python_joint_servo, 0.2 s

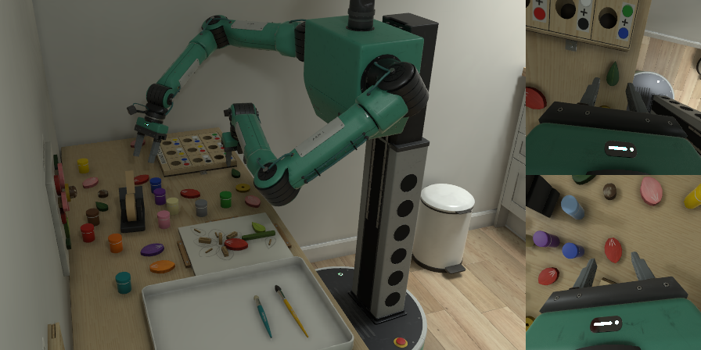R joints 84 62 -107 100 -105 44 17, 636 -353 84, 39 19 -90, 45 -89 0, 66. L joints 55 -5 -88 99 -127 80 6, 347 -239 63, -2 -34 -94, -100 6 -1, 50. Torso joints 680. Base. Camera 957 1387 936, -35 -81 -47, -92 40 1
right.servo_j([1.472, 1.080, -1.874, 1.739, -1.835, 0.762, 0.304])
right.gripper.move(0.066)
left.servo_j([0.957, -0.082, -1.537, 1.728, -2.216, 1.395, 0.111])
left.gripper.move(0.050)
torso.move(0.680)
base.move(0.000, 0.000, 0.000)

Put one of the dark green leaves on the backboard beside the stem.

left.servo_j([0.947, -0.086, -1.548, 1.709, -2.226, 1.378, 0.105])
